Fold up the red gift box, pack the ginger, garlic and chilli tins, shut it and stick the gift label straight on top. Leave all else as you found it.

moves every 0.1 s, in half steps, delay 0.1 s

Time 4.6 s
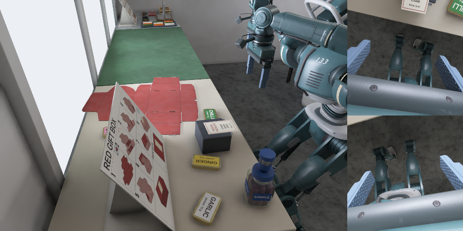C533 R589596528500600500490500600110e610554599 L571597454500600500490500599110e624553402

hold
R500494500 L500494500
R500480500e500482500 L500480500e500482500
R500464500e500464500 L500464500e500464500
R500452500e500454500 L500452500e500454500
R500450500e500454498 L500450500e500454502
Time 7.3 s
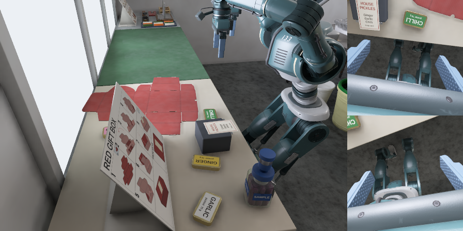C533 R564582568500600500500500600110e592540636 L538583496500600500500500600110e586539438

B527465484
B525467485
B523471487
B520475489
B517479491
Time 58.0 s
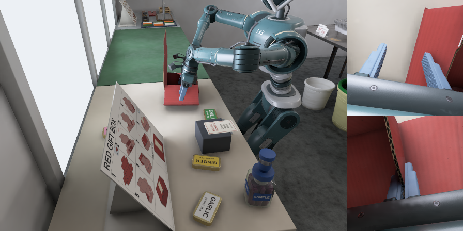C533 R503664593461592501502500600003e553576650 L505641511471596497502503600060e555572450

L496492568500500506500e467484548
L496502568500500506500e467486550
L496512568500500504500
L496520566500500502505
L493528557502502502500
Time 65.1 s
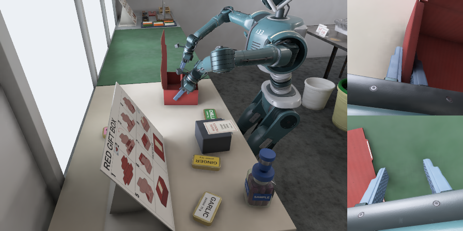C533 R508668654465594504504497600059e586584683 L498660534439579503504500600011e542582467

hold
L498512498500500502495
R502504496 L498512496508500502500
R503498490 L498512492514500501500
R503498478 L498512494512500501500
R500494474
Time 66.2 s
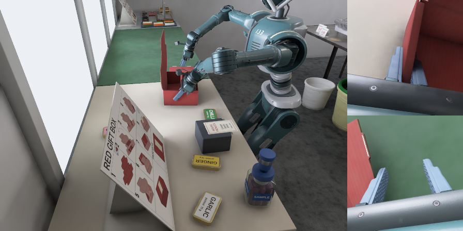C533 R509660648466594505505497600059e586581683 L498660534439579503504499600010e542582466

R498466468
R498470464
R498476462
R497488458
R497500452
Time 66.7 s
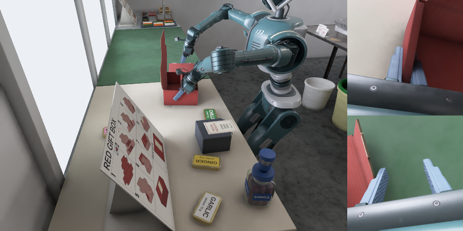C533 R508652639466594505505497600059e583579681 L498660534439579503504500600010e542582466

R497510448
R497510448
R497498456
R498480464
R496456462
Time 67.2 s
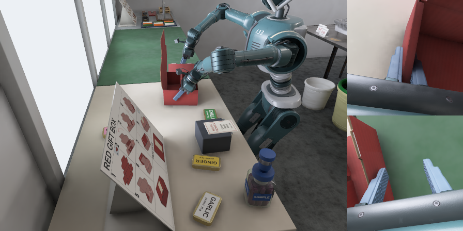C533 R508650628466594504505497600059e576577676 L498660534439579503504500600010e542582466

R497454458
R497458450
R496464442
R496474436e464474462
R496482434
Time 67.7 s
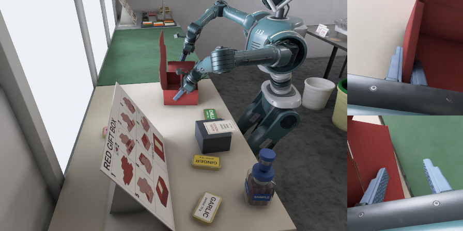C533 R507640614466594505505497600059e569571669 L498660534439579503504500600010e542582466

R496492434
R496502434
R496510434
R496518434500500500506
R495528446498498500500
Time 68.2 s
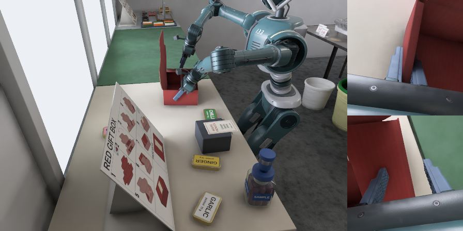C533 R506640596465594505505497600062e559569657 L498660534439579503504500600010e542582466

R494536460496498504506
R493538476495498508500
R491542485495498510490
R488542495497500512500
R486540503501500514478
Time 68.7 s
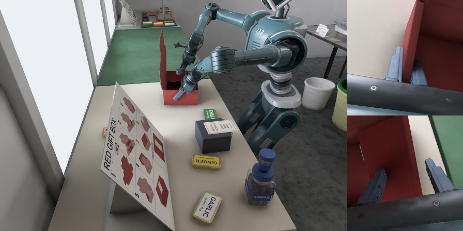C533 R505649590458591501504500600058e555575654 L498660534439579503504500600010e542582466

R486538507501500514500e496516498 L500512502
R489534511501500514480
R489528513501500516500
R487524515501500516490
R487520515501500514490
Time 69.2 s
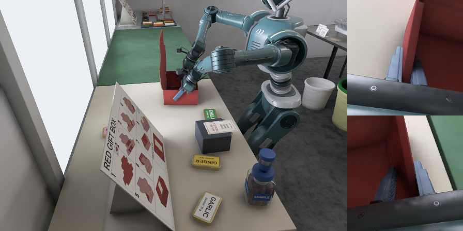C533 R502656592446584502504500600026e555579655 L498660534439580502504500600010e542582467

R487514513501500512474
R487514515501502512500
R485516517503502510500
R487518515
hold
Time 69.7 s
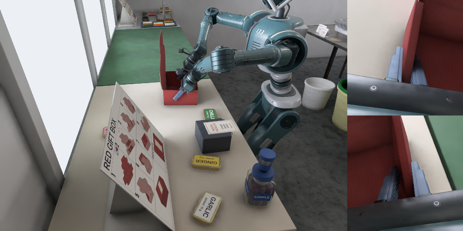C533 R501656593439579499502503600021e556581658 L498660534440580502503500600010e542582467

hold
hold
R491508513508502494500
R493500510507500488500
R493498508507500488500
hold
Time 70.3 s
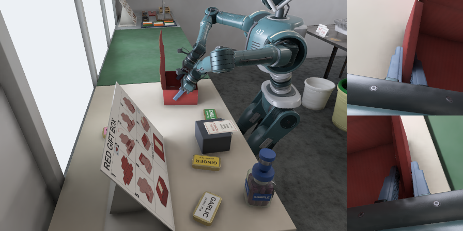C533 R500656594443582499502503600020e556580657 L498660534439580502502500600010e542582467

R496500506
hold
hold
hold
hold
R498502502506500498510
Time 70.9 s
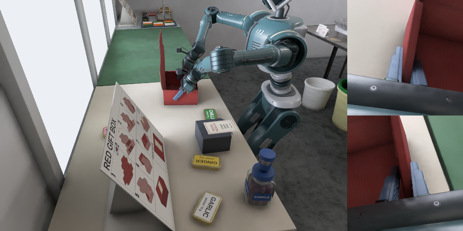C533 R500656594444583499502503600019e556579657 L498660534439580502502500600010e542582467

hold
R498502498506500500512
R500500496
R500502496502500496500
R500512498501500484500
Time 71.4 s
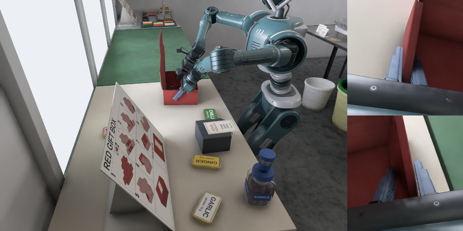C533 R500656593445583501502500600032e555579656 L498660534440580502503500600010e542582467

R496520496500500474503
R496524496500500468500
R496526496500500466500
R496526496500500468500
R496524498500500472465
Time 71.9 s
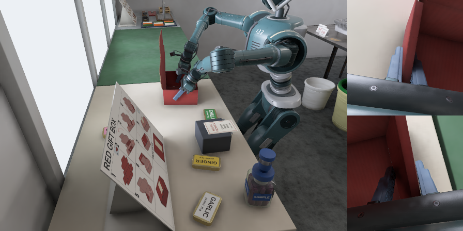C533 R500662592469595501502500600035e552580650 L498660534440580502503500600010e542582467

R496508504496498496500e500500500
R499494510493498522500
R499490510500498532500
R496490506506500532500
R494486496504498530500
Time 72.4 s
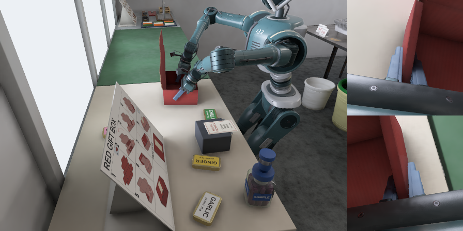C533 R500661595459591501503500600010e554579653 L498660534439579502503500600010e542582467

R492484495500498528500
R492486493497498522500
R492490493497496516500
hold
hold
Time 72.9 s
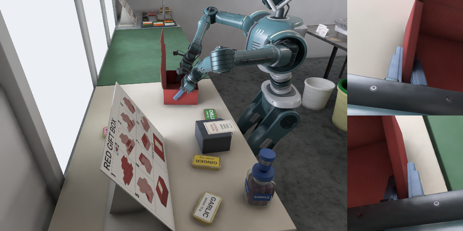C533 R499660595452588502503499600009e554579654 L498659535438578503504500600010e542582467

R492502496501496524508
R488512497506496534500
R490518499508496540508
R496526500512496535500
R500532500
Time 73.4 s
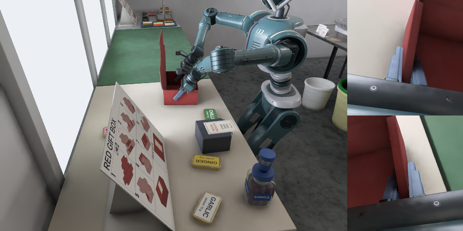C533 R497659595438579504502497600011e554581654 L498660534440580502504500600010e542582467

R504536500507498520510
R504536500507500516509
R506536500505500512510
R508524500500500508500
R508510498498502502515
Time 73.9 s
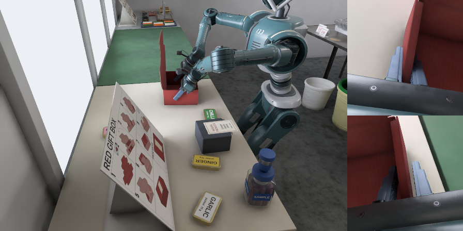C533 R497659595436577503500496600030e554581655 L498660534440580503504500600010e542582467

R506494498496502500500
R502480496494502500500
R496478498494502502500
hold
hold
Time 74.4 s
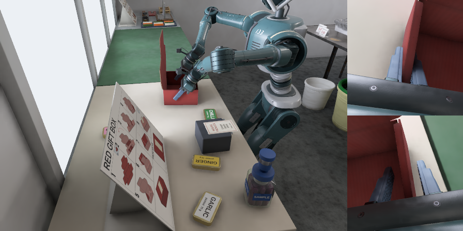C533 R498656594439579501502500600040e556579656 L498660535440580503504500600010e542582467

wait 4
R498502500
hold
hold
R502456500 L498510498500498502510
R506414502500500498500e519442511 L498506500500498502512
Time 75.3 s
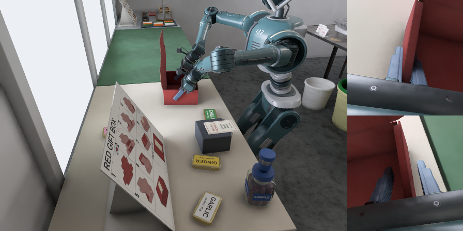C533 R498655594438579501502500600040e556578657 L498660535440580503504500600010e542582467

R525410511501500490500 L498502500
R545436519501500480500 L498494502
R564466528500500470500 L502456502
R576488533500500464500 L504414498500500502540
R582498535500500460500 L507398486500498502540e524436472
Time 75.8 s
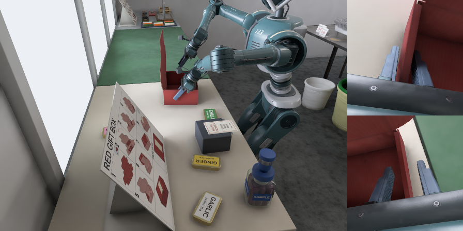C533 R508638599452588501502500600040e565566664 L498654535439579503504500600026e543577465

R582500535500500460500 L510410469500496500540
R582500535500500460500 L516444437502488496540
R582502535500500460500 L520478409504482494540
R582500535502500460500e530500524 L521496392504478492533
R578500533502500462500e527500522 L521498392504478494500
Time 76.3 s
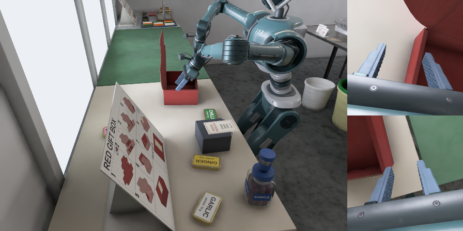C533 R530637608486599499501501600040e574566672 L502638520441581498494498600071e555570450

R550502523501500476500 L523498392504478494500
R519502509 L523496392504478492500
L521496392504480492500
L521496392504480492500
L523498392504478494500
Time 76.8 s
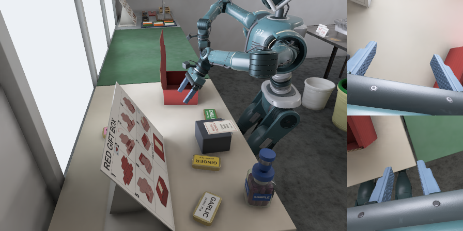C533 R539637611500600499501501600040e577567674 L507637491447585490475495597091e576576431

L522498394504478494500
R500502502 L521502392504478492500
L519506393504478492500
L517510393504480494500
L518514395504480494500
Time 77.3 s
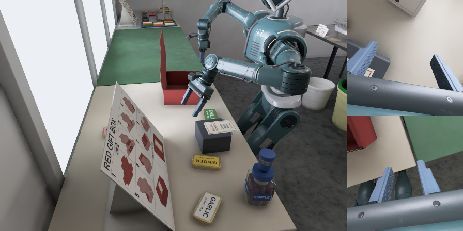C533 R539638611500600500501500600040e577567674 L513637463455588484456494590091e597585423

L516518395502478494500
L514522395502478494500
L514524395504478492500
L516524395504478492500e530518500
L516522395504478494500e522516501
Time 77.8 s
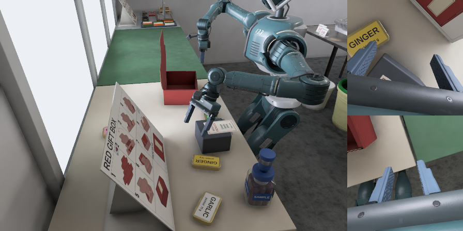C533 R539638611500600500501500600040e577567674 L516642435465591479439495579091e607591421

L514522395504480494500e516512501
L514522395504480494500e506506500
R500500500500500498500 L514524395504478494500
L514524395504478494500
L512522395504478494500
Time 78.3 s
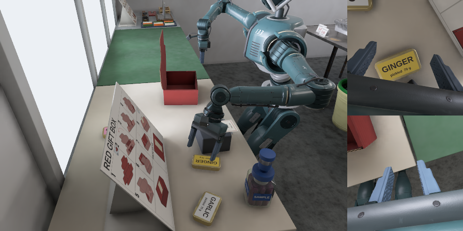C533 R539637611500600499501501600040e577567674 L520648407475594477425496566091e609592421

L512522395504480494500
L514524395504480494500
L514524397502480494500
L512520401502480494500
L508512437502486496500
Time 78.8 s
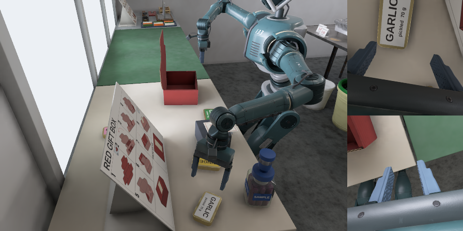C533 R539637611500600500501500600040e577567674 L524654379485596476414499551091e598588423

L503504478
hold
hold
hold
hold
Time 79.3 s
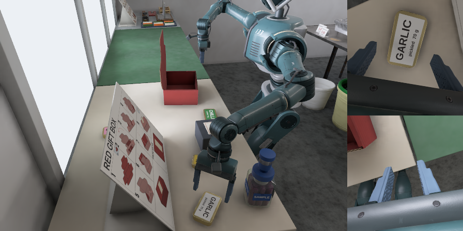C533 R539637611500600500501500600040e577567674 L524655374487596476412500547091e596587423

hold
R502500500
hold
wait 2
L498524500
L496548500500502500500
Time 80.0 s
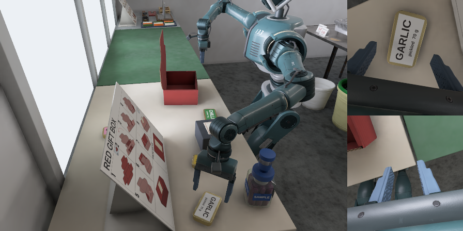C533 R539637611500600500501500600040e577567674 L524657374487596476412500547091e595587423

L496556498
L498548498
L500528500
hold
hold
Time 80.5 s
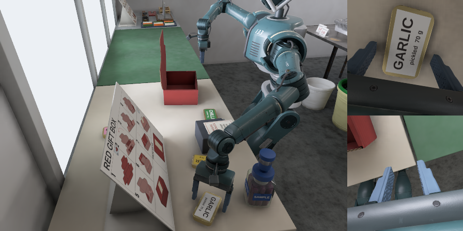C533 R539637611500600500501500600040e577567674 L524667374487596476412500548091e591589424

L500498500500500500460
L500500500500500500460
L500500500500500500462
hold
hold
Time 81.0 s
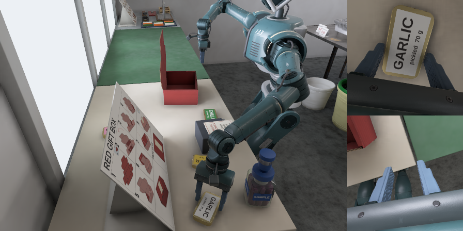C533 R539637611500600500501500600040e577567674 L524667374487596476412500548062e591589424

hold
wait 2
L498458508500502500500
L499420522500504500500
L501418552500508500500
L501442580500514500500
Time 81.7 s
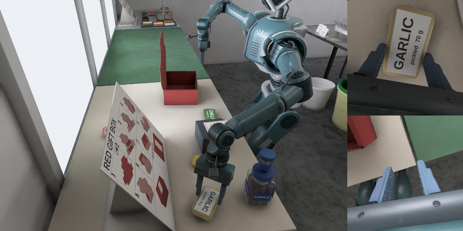C533 R539637611500600500501500600040e577567674 L524656377486596476413500550062e599588422

L498456594500516500500
L498462600500518500500
L498464602500518500500
L498464604500518500500
L498466604500518500500
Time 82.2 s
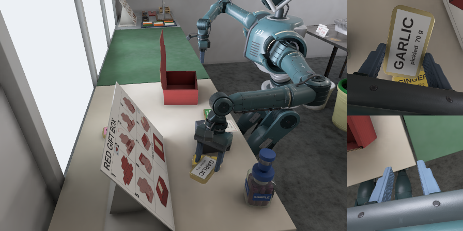C533 R539637611500600500501500600040e577567674 L523645402483596478422500562062e608590421

L497470606500518500500
L494474605502518500500
L493478607502518498500
L493482607500518498500
L491484609500518500500
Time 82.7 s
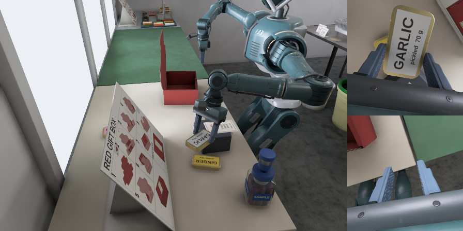C533 R539637611500600500501500600040e577567674 L522638430480596481433500574062e605589421

L491488609500518500500
L488490605500518500500
L489490607500518500500e447476513
L489490607502516500500e441470516
L489490607502516502500e435468522
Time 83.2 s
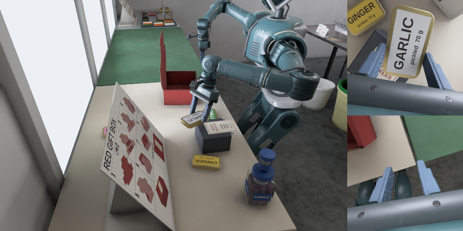C533 R539637611500600500501500600040e577567674 L520635458477596484446501584062e592583424

L489490607500518500500
L489490607500518500500
L489490607500518500500
L488492605500518500500
L488494605500518500500e425470553
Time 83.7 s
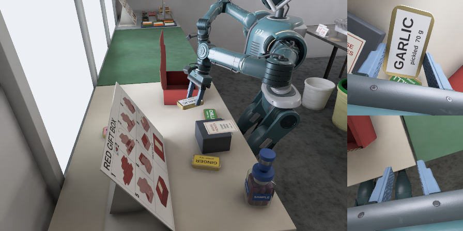C533 R539637611500600500501500600040e577567674 L517633486475596488460501591062e573576433

L487496607502518502500e428468561
L487500607502518502500
L486504605500518500500
L484508605500516500500
L485510607500516500500
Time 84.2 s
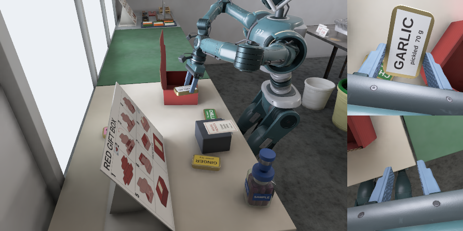C533 R539637611500600500501500600040e577567674 L513633514474596493475501597062e554570451

L484512605500518502500
L484512605502518502500
L484514605502518500500e457500587
L484514605500518500500
L486512603500518502500
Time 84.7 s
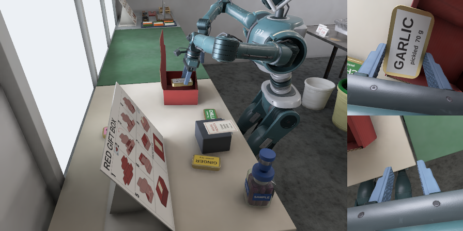C533 R539637611500600500501500600040e577567674 L509637542473596497490500600062e541571474

L486512603500518502500
L486512599502516500500
L492506565502510500500
L497502524
hold
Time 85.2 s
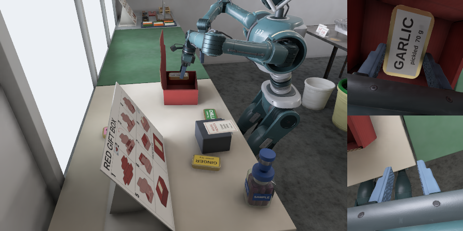C533 R539638612500600500501500600040e577567674 L506640565473596501503500600062e537574491

L500498496
hold
hold
hold
L500498498
hold
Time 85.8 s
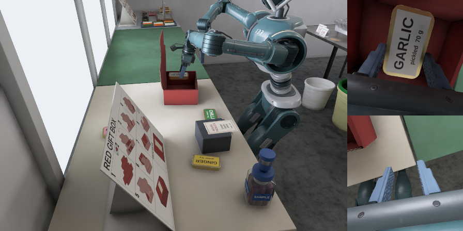C533 R539637611500600500501500600040e577567674 L506640564473596501503500600062e537574491

hold
L500498500
hold
L498518502
L494554504
L494582502
L496588502
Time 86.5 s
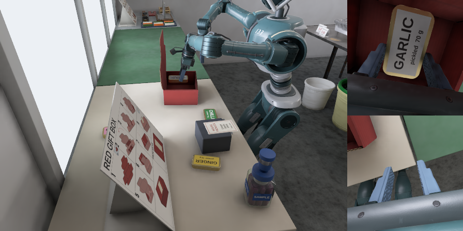C533 R539637611500600500501500600040e577567674 L506650565473596501503500600062e536579492

L498578500
L498562500
L492542500
L484528501
L482516499498500500510
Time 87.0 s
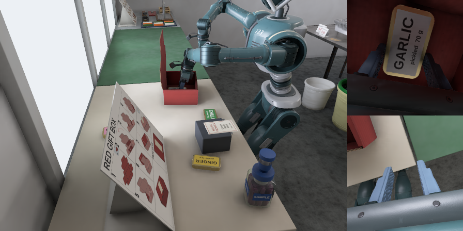C533 R539637611500600500501500600040e577567674 L504665565473596501503500600062e535587495

L490508501500500500509
hold
hold
hold
hold
R472478530 L502454500
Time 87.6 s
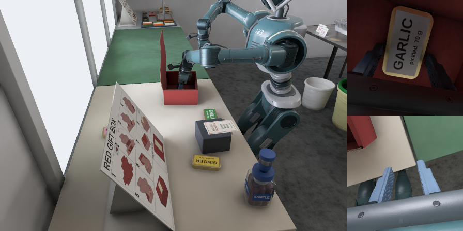C533 R539637611500600500501500600040e577567674 L502666565473596501503500600071e535588495

R442456560 L504408500
R428444575 L504384500
R436450568 L508394494500498500507
R461468542 L514422461502488498500e512452459
L520454427506476496500e516468431
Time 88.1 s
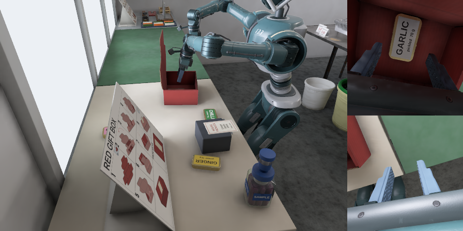C533 R525626627501600499501501600040e580567676 L504641562473596501499499600078e537574489

R498500500 L522478400508468494500e522484406
L523490392507466492500e530494398
L523498392507466492500
L525500392508464494500
L523500390506464494500
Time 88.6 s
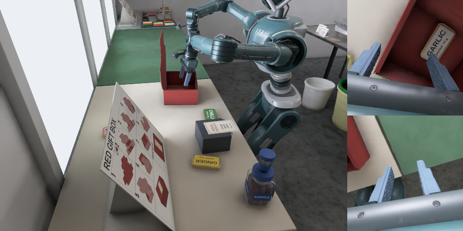C533 R525626627500600499501501600040e580566676 L510638534478598501469492595078e545573463

L521502390504464494500
L521504390504462494500
L521504390504462496500e565508424
L519504391504462496500e572506427
Re502492498 L519504393504462494500
